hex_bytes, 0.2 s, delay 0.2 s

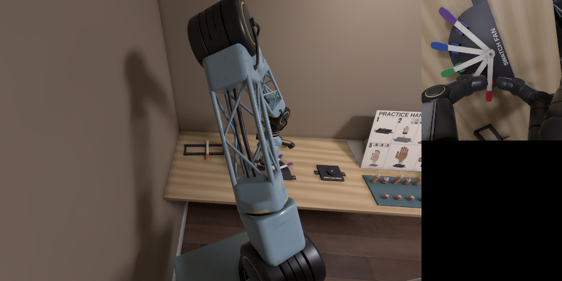R 272 788 588, 5 99 -10, -51 -6 -86, 13, tips 0 -19 158, 30 124 158, 0 17 160, -30 122 160. Camera 868, 0 74 68, 100 0 0

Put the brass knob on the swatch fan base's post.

80080080080080080056580058B8B9800800800800A2F8AC800800800
